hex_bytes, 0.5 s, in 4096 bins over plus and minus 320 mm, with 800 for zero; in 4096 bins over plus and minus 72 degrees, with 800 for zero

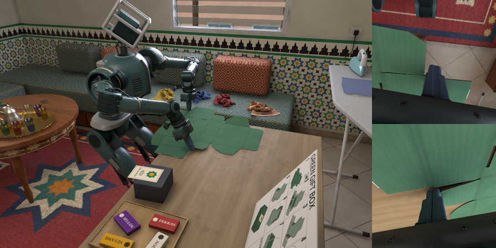R 13 708 1100, 42 89 -15, 35 0 94, 0. L 4 724 1539, 3 100 -1, 48 -1 87, 0. Base. Camera 725, -1 47 88, 100 2 0

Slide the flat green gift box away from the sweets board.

7C57F581D8097FC805F457FD7D67FF80F7FE819FEF800800800
